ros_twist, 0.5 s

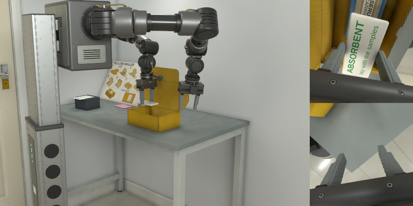R 512 -177 146, -4 17 -98, 96 -28 -8, 60. L 457 125 126, 0 0 -100, -97 -25 0, 57. Base. Camera -463 -1555 525, 49 85 -21, 87 -50 0

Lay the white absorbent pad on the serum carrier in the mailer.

right_twist: {linear: {x: 0.000, y: -0.001, z: 0.000}, angular: {x: 0.00, y: 0.00, z: 0.00}}
right_gripper: {position: 0.060}
left_twist: {linear: {x: 0.020, y: -0.058, z: -0.136}, angular: {x: 0.01, y: 0.01, z: -0.02}}
left_gripper: {position: 0.052}
cmd_vel: {linear: {x: 0.000, y: 0.000}, angular: {z: 0.000}}
